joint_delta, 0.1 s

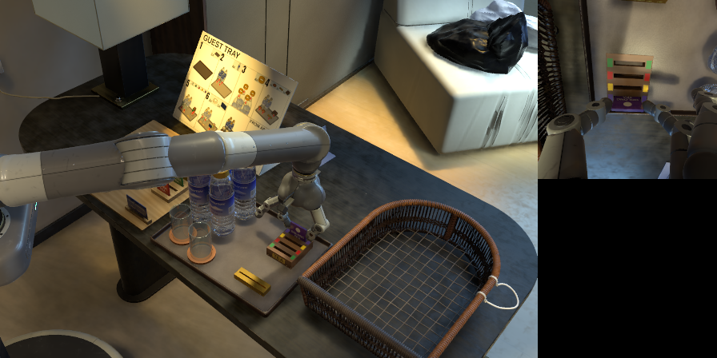R joints 15 74 51 54 -75 84 -130, 782 77 829, -2 1 -100, -66 75 2, 49, tips 0 -37 176, 30 108 169, 0 35 178, -30 109 169. Torso joints 749. Base. Camera 486 -960 1934, 15 74 -66, 98 -18 2

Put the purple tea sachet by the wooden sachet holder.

R500498500500501502499507t500495500i500500500m500504500r500501500 B500500500
